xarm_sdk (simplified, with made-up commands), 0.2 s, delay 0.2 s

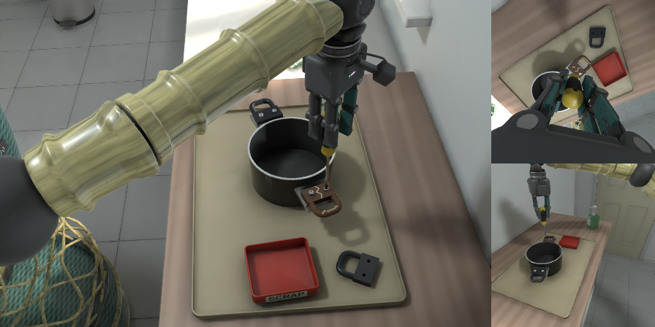R 859 -44 233, 0 -1 -100, -56 -83 1, 27. Camera 845 -688 836, -13 67 -73, 99 14 -5
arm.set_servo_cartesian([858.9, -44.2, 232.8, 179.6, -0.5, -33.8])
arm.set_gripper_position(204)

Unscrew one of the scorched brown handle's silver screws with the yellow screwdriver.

arm.set_servo_cartesian([860.2, -43.6, 239.5, 179.8, -0.3, -41.4])
arm.set_gripper_position(133)
